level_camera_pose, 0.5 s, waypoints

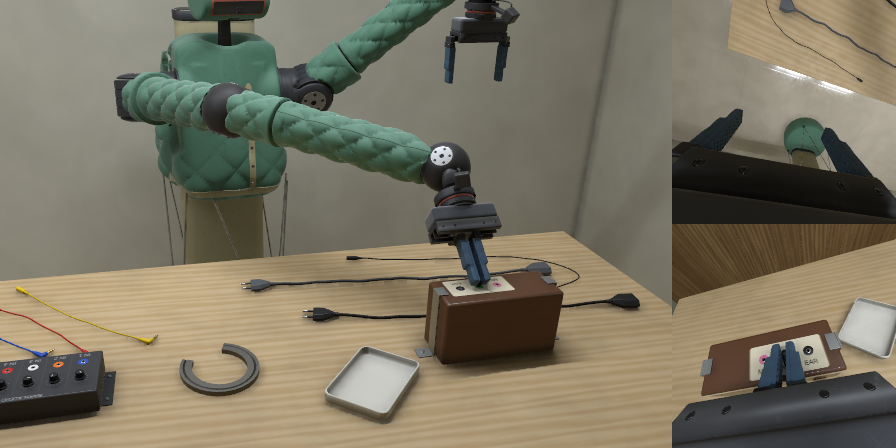R 238 467 901, 19 62 -76, -97 1 -24, 7. L 303 236 1388, 0 100 0, -95 0 -32, 110. Camera 594, 1 39 92, 100 -2 0
R559617475519562424403501476007 L576559597500600500405500468110

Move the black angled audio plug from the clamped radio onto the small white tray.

R559608475519562424403501476000
